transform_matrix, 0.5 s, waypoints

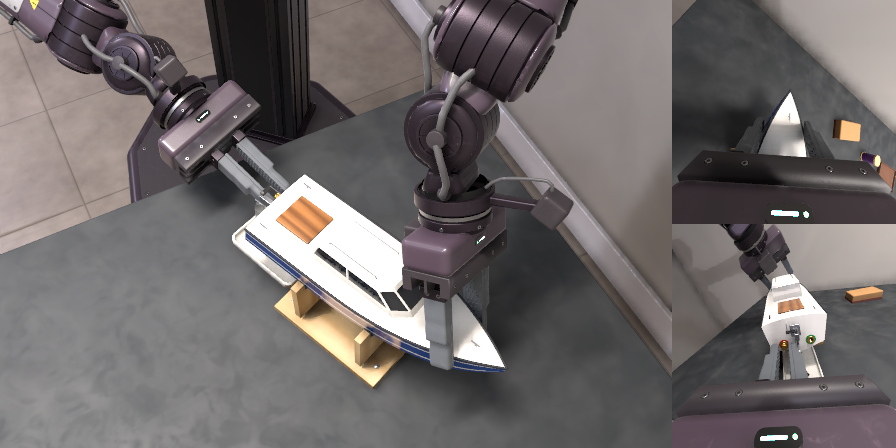R 465 263 69, 38 88 -26, 90 -42 -10, 13. L 585 497 99, 50 27 -82, 85 -35 40, 56. Camera 915 474 781, -51 -16 -85, -31 95 1
right matrix: 0.203 0.901 0.385 0.465 0.197 -0.422 0.885 0.263 0.959 -0.104 -0.263 0.069; gripper: 0.013
left matrix: 0.182 0.846 0.502 0.585 0.898 -0.351 0.266 0.497 0.401 0.402 -0.823 0.099; gripper: 0.056

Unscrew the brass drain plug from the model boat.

right matrix: 0.902 0.206 0.381 0.462 -0.293 -0.357 0.887 0.265 0.319 -0.911 -0.261 0.072
left matrix: 0.183 0.844 0.504 0.585 0.898 -0.352 0.264 0.497 0.400 0.404 -0.823 0.099; gripper: 0.050
